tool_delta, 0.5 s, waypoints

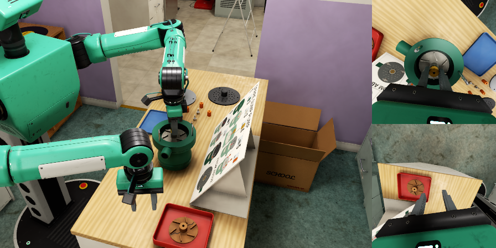R -108 694 517, 1 100 0, -100 1 -7, 42. L -38 716 864, 1 100 1, -15 -1 99, 25. Base. Camera 873, 0 63 78, 100 -1 0

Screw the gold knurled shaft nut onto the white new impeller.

R500500500 L501499501500501636475 B500500500
